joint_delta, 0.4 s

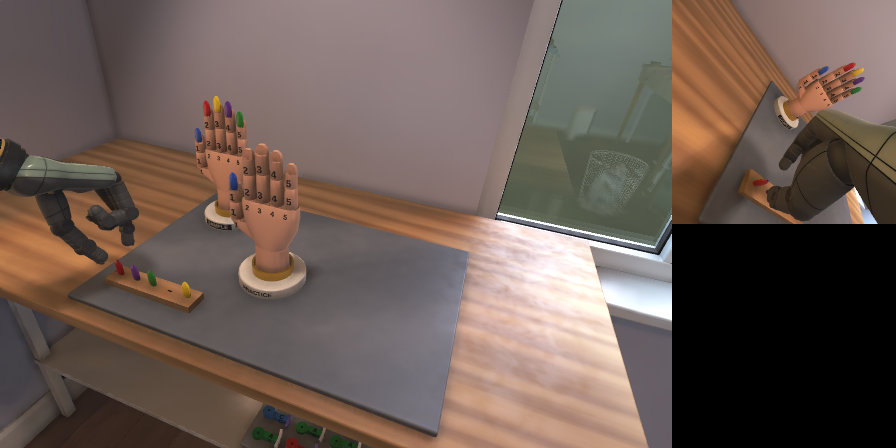R joints -28 2 108 -36 -82 23, 560 109 840, 6 -34 -94, 99 -9 9, 14, tips 20 33 148, 20 80 150, 8 52 89, -13 49 79. Torso joints 656. Base. Camera 220 -391 1206, 80 32 -52, 40 -91 6

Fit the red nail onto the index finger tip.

R502498496503505502501t500500500i500500499m500500500r500500500 B500500500
